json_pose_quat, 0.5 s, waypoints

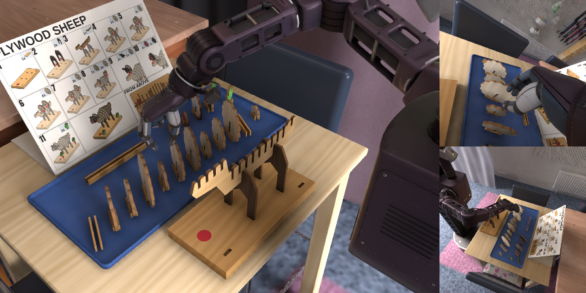R 524 57 146, -4 3 -100, 57 82 1, 17, tips 13 24 104, 20 54 105, 5 55 105, -8 34 55, -18 33 50. Base. Camera -8 492 712, 50 -57 -65, -75 -66 0
{"arm": {"position": [0.524, 0.057, 0.146], "rotation": [0.022, -0.298, -0.954, -0.010], "gripper": 0.017, "thumb": [0.013, 0.024, 0.104], "index": [0.020, 0.054, 0.105], "middle": [0.005, 0.055, 0.105], "ring": [-0.008, 0.034, 0.055], "little": [-0.018, 0.033, 0.050]}, "base": [0.000, 0.000, 0.000]}

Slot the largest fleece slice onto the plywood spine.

{"arm": {"position": [0.544, 0.094, 0.141], "rotation": [-0.001, -0.238, -0.971, 0.002], "gripper": 0.016, "ring": [-0.008, 0.034, 0.056]}}
